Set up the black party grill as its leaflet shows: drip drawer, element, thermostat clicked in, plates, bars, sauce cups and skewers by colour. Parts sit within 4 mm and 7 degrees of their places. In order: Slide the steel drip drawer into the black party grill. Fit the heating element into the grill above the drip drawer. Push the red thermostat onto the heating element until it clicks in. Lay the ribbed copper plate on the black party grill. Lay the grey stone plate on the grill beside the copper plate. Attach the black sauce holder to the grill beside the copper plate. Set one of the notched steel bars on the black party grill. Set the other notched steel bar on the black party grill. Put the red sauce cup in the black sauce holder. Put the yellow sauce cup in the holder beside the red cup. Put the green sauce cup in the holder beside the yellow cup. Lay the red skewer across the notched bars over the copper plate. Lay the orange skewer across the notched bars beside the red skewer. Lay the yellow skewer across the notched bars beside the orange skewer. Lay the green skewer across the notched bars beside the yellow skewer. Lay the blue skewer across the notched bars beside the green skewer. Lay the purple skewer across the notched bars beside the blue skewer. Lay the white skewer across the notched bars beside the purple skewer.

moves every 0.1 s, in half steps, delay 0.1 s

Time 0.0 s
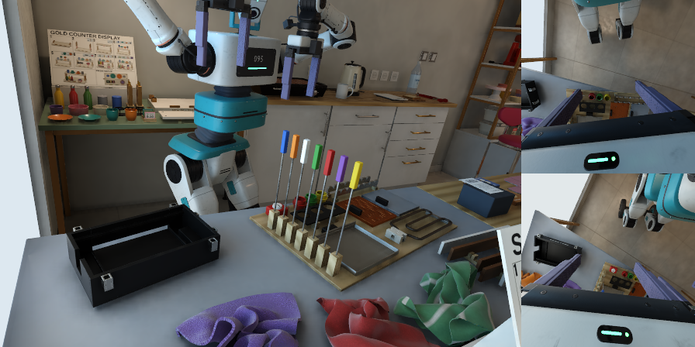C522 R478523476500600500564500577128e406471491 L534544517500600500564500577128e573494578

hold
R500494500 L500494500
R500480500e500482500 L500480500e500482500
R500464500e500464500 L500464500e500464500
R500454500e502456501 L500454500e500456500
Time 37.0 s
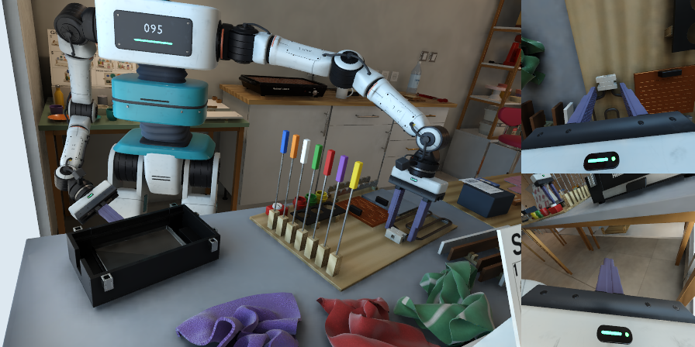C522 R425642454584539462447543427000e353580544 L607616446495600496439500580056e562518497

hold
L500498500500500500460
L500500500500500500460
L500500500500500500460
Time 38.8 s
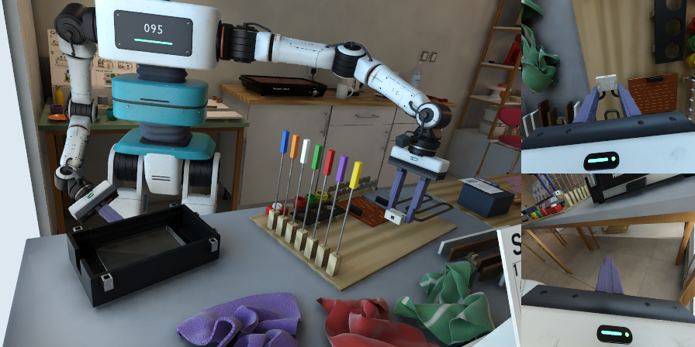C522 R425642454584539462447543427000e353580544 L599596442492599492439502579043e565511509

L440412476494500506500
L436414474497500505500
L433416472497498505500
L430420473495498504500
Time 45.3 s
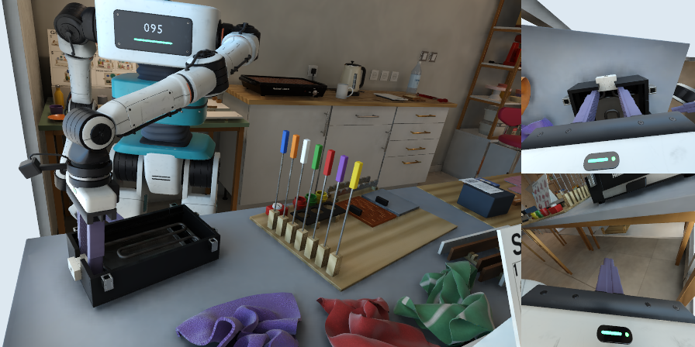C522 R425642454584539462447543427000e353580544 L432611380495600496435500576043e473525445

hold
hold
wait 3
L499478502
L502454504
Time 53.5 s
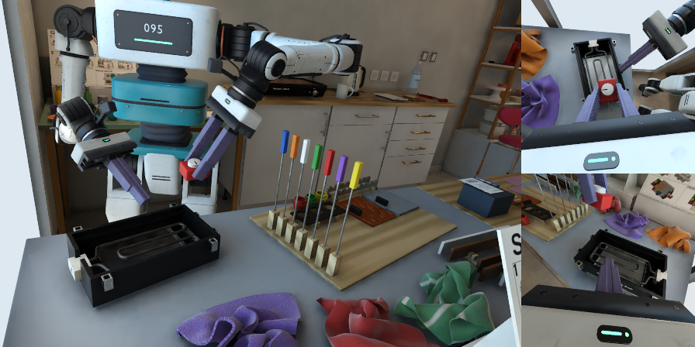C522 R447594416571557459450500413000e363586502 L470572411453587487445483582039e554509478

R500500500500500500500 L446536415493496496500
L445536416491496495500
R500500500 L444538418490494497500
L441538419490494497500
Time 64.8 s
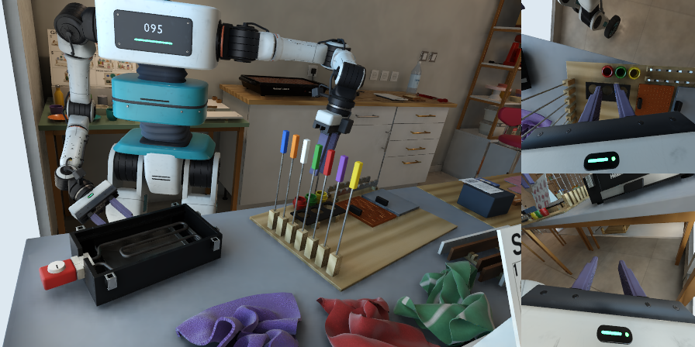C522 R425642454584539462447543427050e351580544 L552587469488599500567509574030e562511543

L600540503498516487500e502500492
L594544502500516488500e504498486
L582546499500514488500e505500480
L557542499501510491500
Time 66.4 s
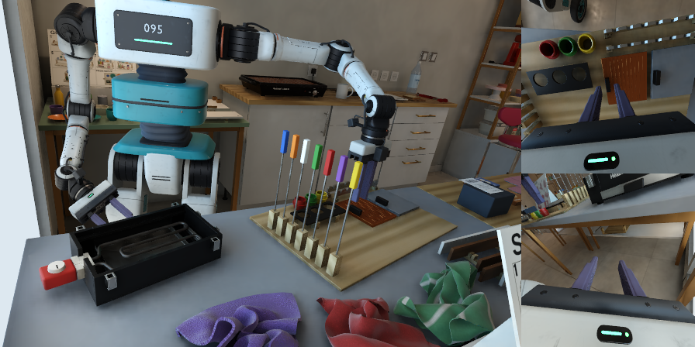C522 R425642454584539462447543427050e351580544 L583604470500600500580500561030e564512538

L498528499502500501500
L501534498
L500534500
L500530500
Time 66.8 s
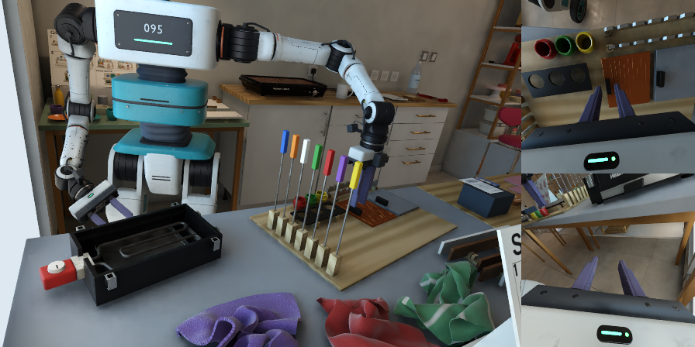C522 R425642454584539462446543427050e351580544 L583609470500600501580500561030e564511536

L500522500
L500512500
hold
L500500500
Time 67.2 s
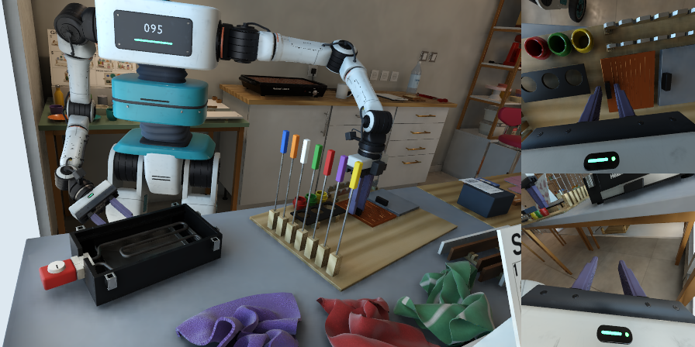C522 R425642454584539462447543427050e351580544 L583614470500600501580500561030e565511533

L500500500500500500470
hold
hold
hold
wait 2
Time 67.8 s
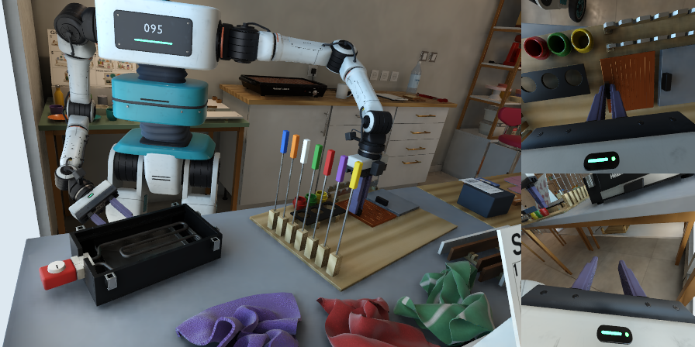C522 R425642454584539462447543427050e351580544 L583614470500600501579500561011e565511533

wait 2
L498476496499496502500
L496450491497492501500
L490428478496482502500
L484418468496470507500e497506510
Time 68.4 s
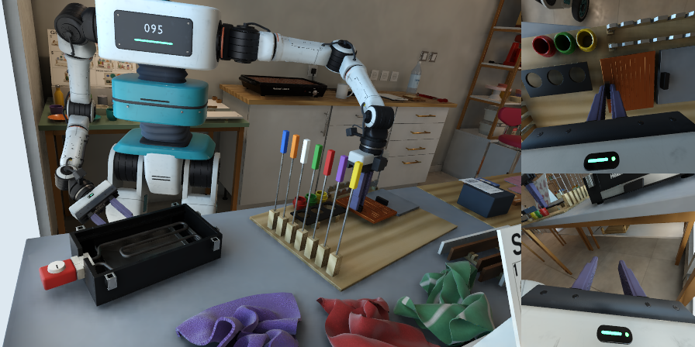C522 R425642454584539462447543427050e351580544 L582607468499600499576501565011e564511536

L481418461495464509500
L480424460493464508500
L477428461496466507500
L475432460495466509500
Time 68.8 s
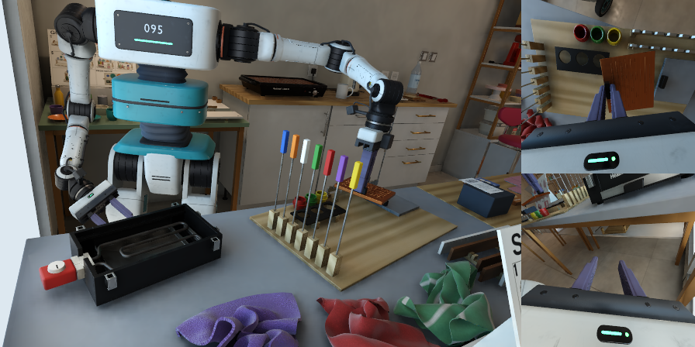C522 R425642454584539462447543427050e351580544 L578591461494600494559508580011e564512537

L476434458495464509500
L476434458497464510500
L473436459497464510500
L472438458497466510500
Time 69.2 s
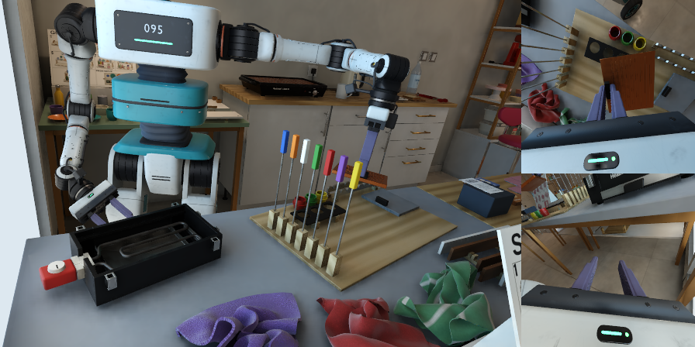C522 R425642454584539462447543427050e351580544 L573576452490599489534514593011e565511533

L471438459498466511500
L471438459498464511500
L469440458498464511500
L464442458500464512500
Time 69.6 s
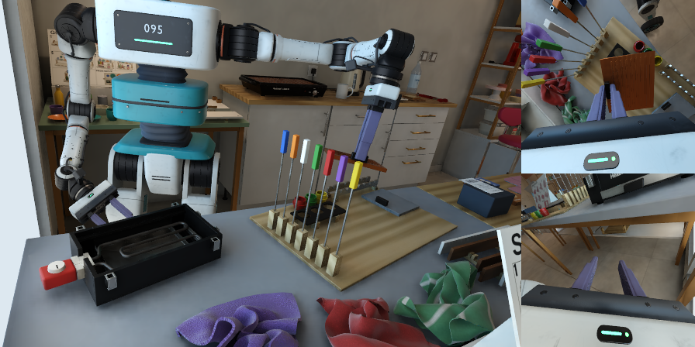C522 R425642454584539462446543427050e351580544 L566561441485597483502518598011e566510525

L462442459501464510500
L460444458501466510500
L454446456501466510500
L451448457501464510500
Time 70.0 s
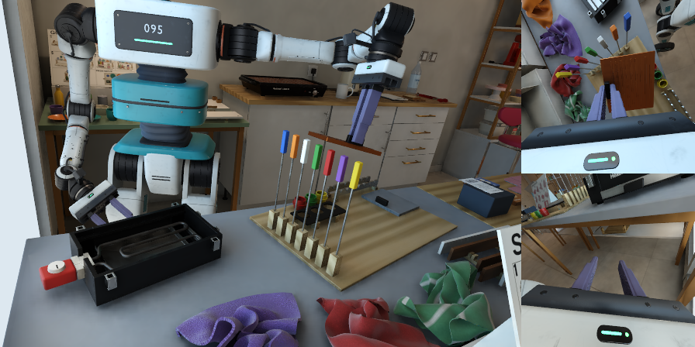C522 R425642454584539462446543427050e351580544 L558550433483596479478517596011e566509518

L446452458501464510500
L441458458503464511500e492482458
L436466460504464509500e491476455
L434472463505464508500
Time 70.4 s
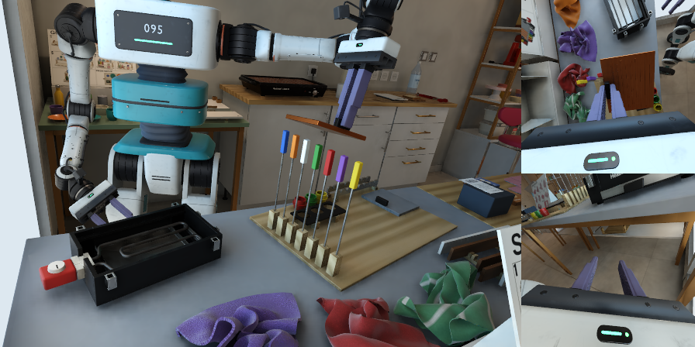C522 R425642454584539462446543427050e351580544 L544539422482595475448512584011e565504506

L432482466506464506500
L429490470508464507500
L429498474508464507500
L429508479508464507500
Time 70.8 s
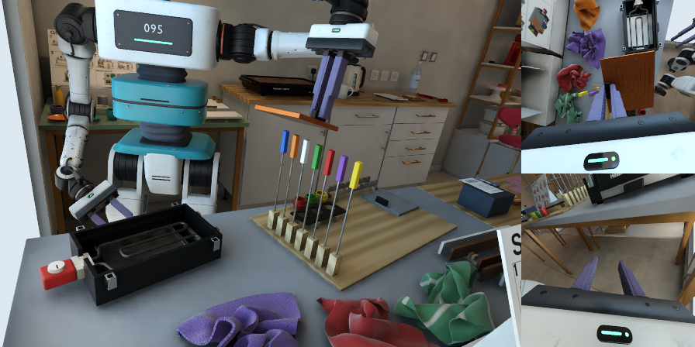C522 R425642454584539462446543427050e351580544 L529536415485596475426506567011e562501496

L431518483509464505500
L435524487510464503500
L438530491510464506500
L440536495510464506500
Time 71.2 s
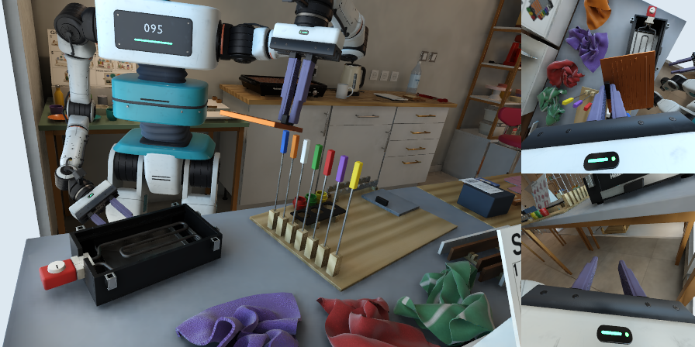C522 R425642454584539462446543427050e351580544 L516540411489597477412501547011e559499488

L445538498510464503500e483496469
L447542499510464503500e480492467
L450544503510464503500
L451548504509464505500
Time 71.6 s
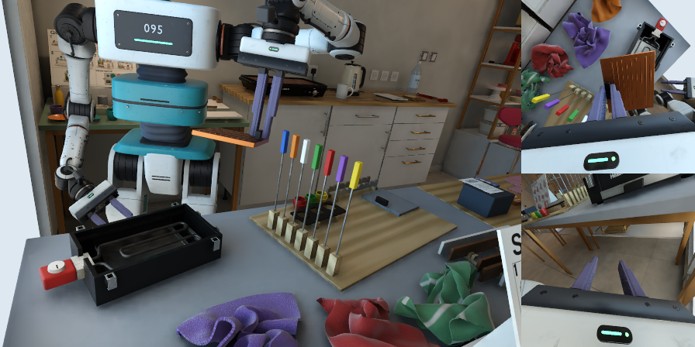C522 R425642454584539462446543427050e351580544 L502550410493598482402496517011e553499478

L455552506510464503500
L456552507510464503500
L456554507510464503500
L456554507508464502500
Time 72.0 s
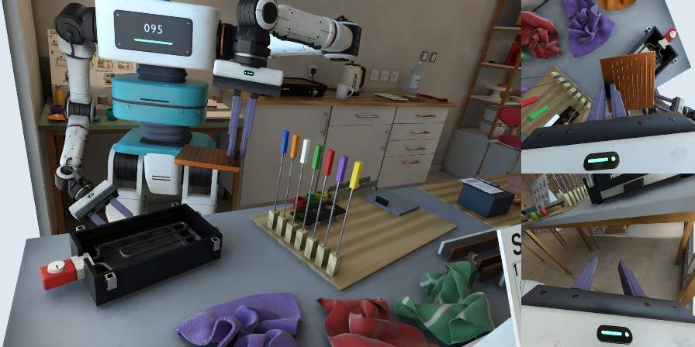C522 R425642454584539462446543427050e351580544 L492562412495599488401494488011e548501471

L458558508508464502500
L460562509509464501500
L460562509509464501500
L461566512507464500500
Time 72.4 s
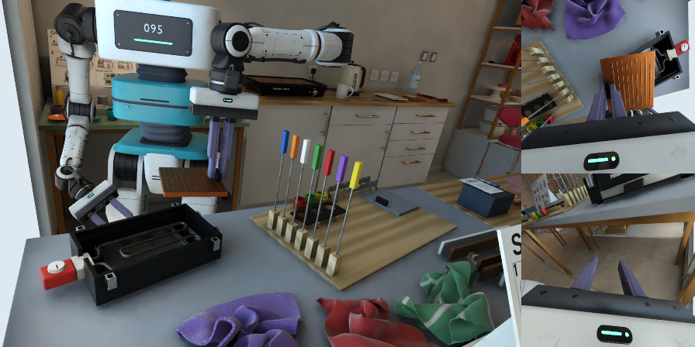C522 R425642454584539462446543427050e351580544 L484574413498600493407495464011e543504465

L463570511507466500500
L468570511507468500500e472526477
L477560507504476500500e478520482
L485542505502486501500
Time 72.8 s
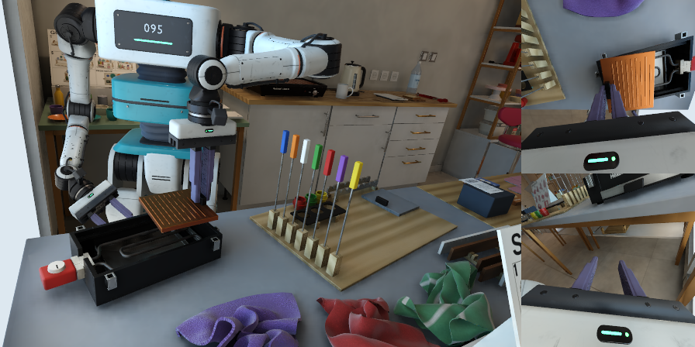C522 R425642454584539462446543427050e351580544 L475592416501600500421500439011e535512458

L494520503
hold
L500498500
hold
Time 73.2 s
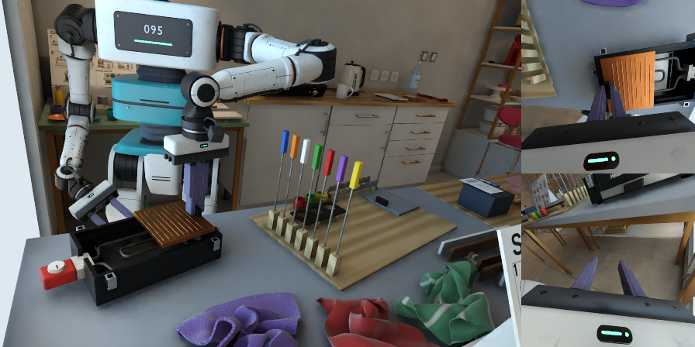C522 R425642454584539462447543427050e351581544 L474596416500600500424500435011e534513457

L500498500
L501502503497500501500
L504504505
L504506505
L502506504
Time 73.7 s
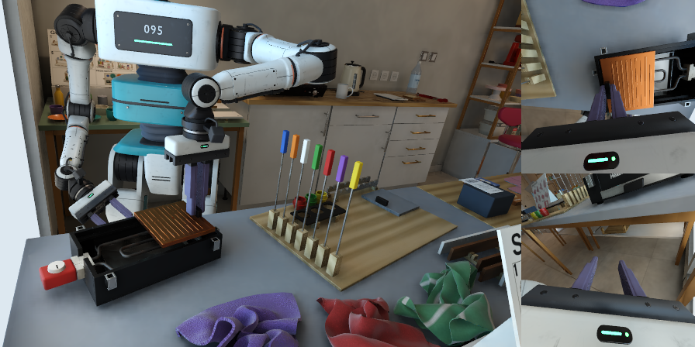C522 R425642454584539462447543427050e351581544 L474597417500600499424500436011e535513458

L501508503
L500508500
L500508500
L500508500497500501500
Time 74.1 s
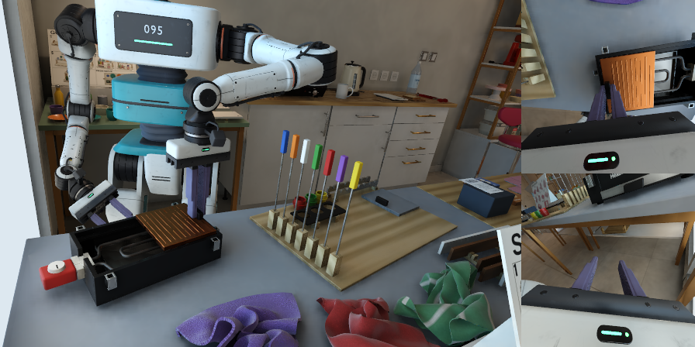C522 R425642454584539462447543427050e351581544 L475599417500600499424500435011e535514458

L500510500
L500510500500500500513
L500506500
hold
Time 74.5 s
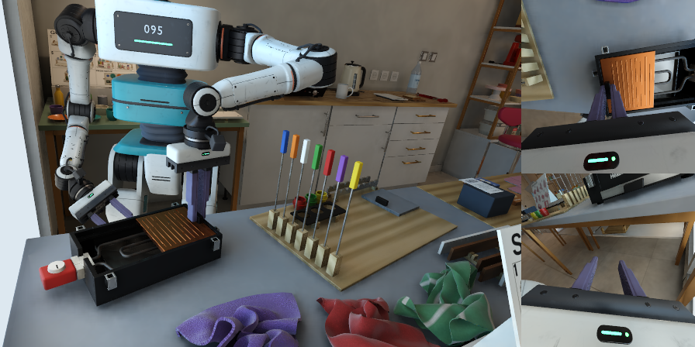C522 R425642454584539462447543427050e351581544 L475601417500600499424500436011e535515458

L500502500
hold
hold
hold
hold
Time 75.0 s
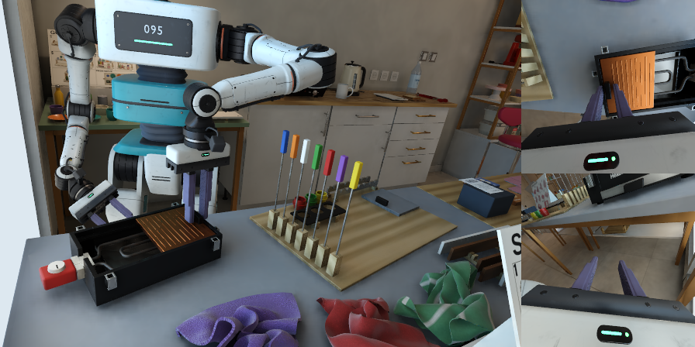C522 R425642454584539462447543427050e351581544 L475602417500600499424499435024e535516458

L502500501
hold
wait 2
L500478500
L502456504
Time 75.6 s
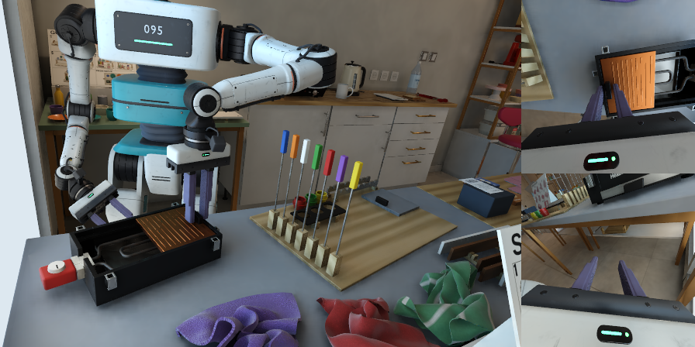C522 R425642454584539462447543427050e351581544 L475601417500600499424500435024e536515458

L514446520500500504500
L526444539501500510500
L541450557502500513500
L552456570501500514500
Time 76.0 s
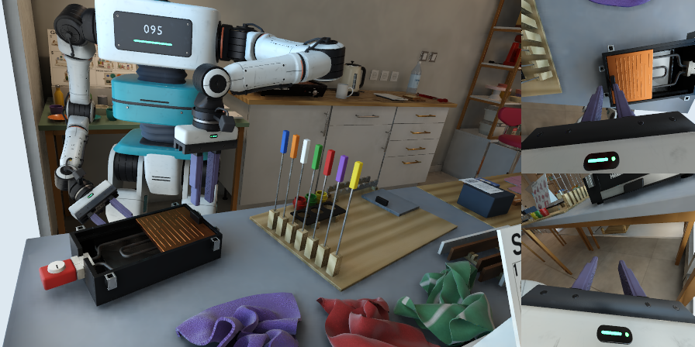C522 R425642454584539462447543427050e351581544 L478591422497600499424497435024e542511464

L560464575499502513500
L566470574499502513505
L569476571500500512500
L573482569500500512500
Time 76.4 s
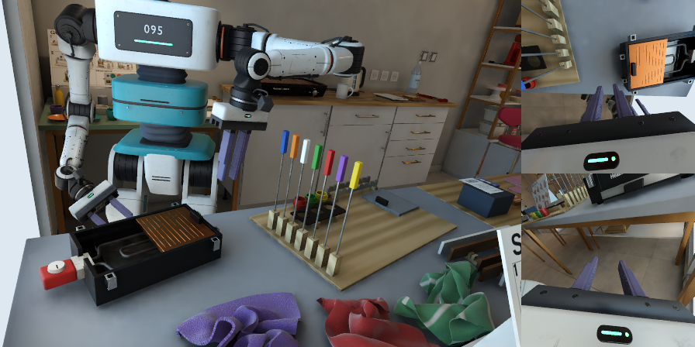C522 R425642454584539462447543427050e351581544 L491582438486599497424488436024e559510487

L579490563499500509500
L584496559500500504500
L591502551497500501500
L595510544496498500500
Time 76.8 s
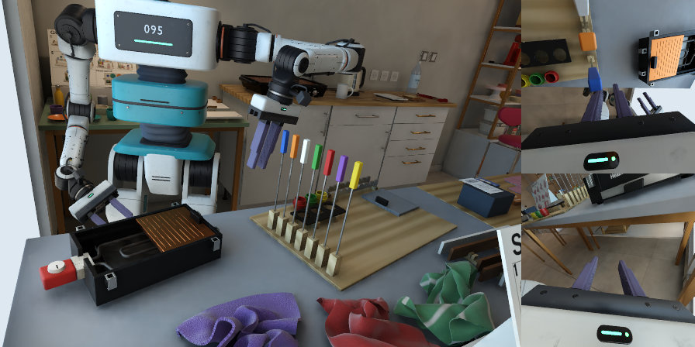C522 R425642454584539462447543427050e351581544 L508579452479598496425481436024e566511516

L599516537496498495500
L600520531495498492500
Re500498500 L601524525494498490500e484506567
L601526525495498488500e484506555
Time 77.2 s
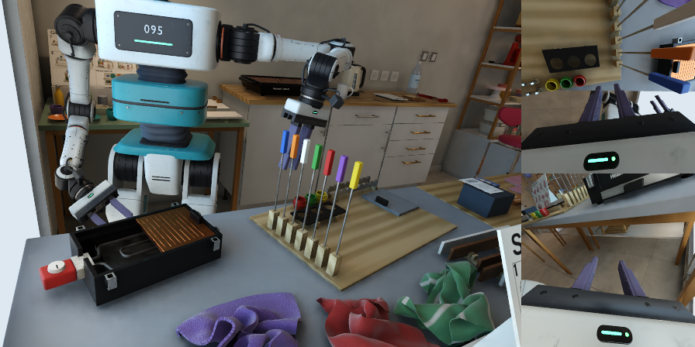C522 R425642454584539462447543427050e351580544 L533583461482598490426480436029e563511542

L602526523495498488500e484502546
L602526523495498485500e485500537
L602526523495498485500e486500536
L603524526495498485500e486500531
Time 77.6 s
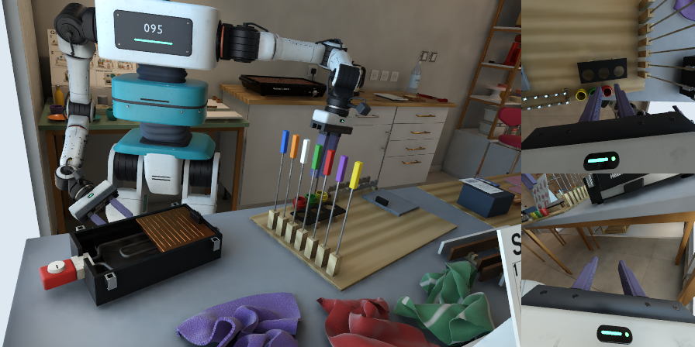C522 R425642454584539462447543427050e351580544 L552588466490599487425484436029e560512549

L602520532495500485500e485498533
L600518536495500485500e484500530
L600516538496502484500e486500527
L598514542498502485500e488502521
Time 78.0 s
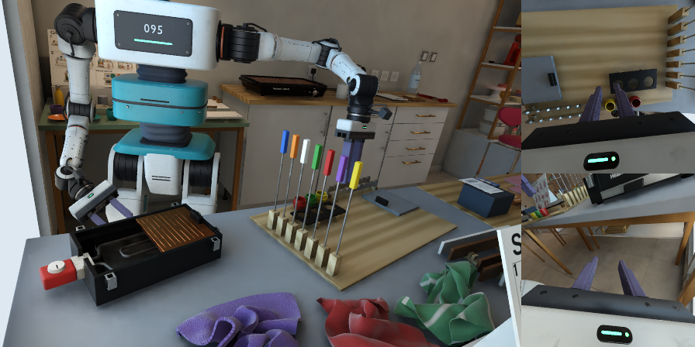C522 R425642454584539462447543427050e351580544 L575593473500599483424489436029e557512556

L596514545498502487500e490506517
L595514547496502486500
L588520547498502487500
L578524544500502488500
